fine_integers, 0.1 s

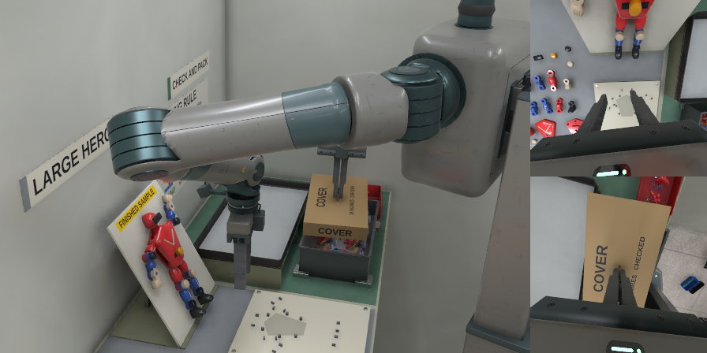R 414 -217 162, 1 0 -100, -90 -44 -1, 3. L 394 259 151, 0 0 -100, 47 -89 0, 54. Base. Camera -278 1175 907, 51 -75 -41, -82 -57 2
41422,-21686,16200,-26682,16566,-135,287,39354,25855,15143,-30498,-7529,12,5405,0,0,0

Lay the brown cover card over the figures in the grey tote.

38700,-19589,15573,-25931,17714,-26,45,39370,25868,15128,-30491,-7529,8,5405,0,-1,3
